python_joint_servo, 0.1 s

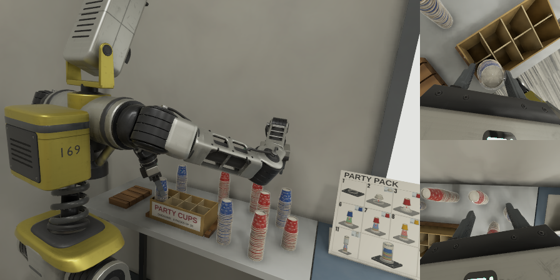R joints 63 40 -44 66 -118 82 -8, 623 -321 223, 37 15 -92, 37 -93 0, 69. L joints 69 33 -96 123 -132 72 56, 361 34 121, 29 -23 -93, -64 -77 0, 63. Torso joints 468. Base. Camera -374 -617 555, 84 50 -22, 52 -85 7
right.servo_j([1.102, 0.692, -0.760, 1.155, -2.057, 1.434, -0.131])
right.gripper.move(0.069)
left.servo_j([1.210, 0.582, -1.680, 2.150, -2.305, 1.263, 0.974])
left.gripper.move(0.063)
torso.move(0.468)
base.move(0.000, 0.000, 0.000)

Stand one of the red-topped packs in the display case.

left.servo_j([1.272, 0.588, -1.621, 2.199, -2.211, 1.325, 0.974])
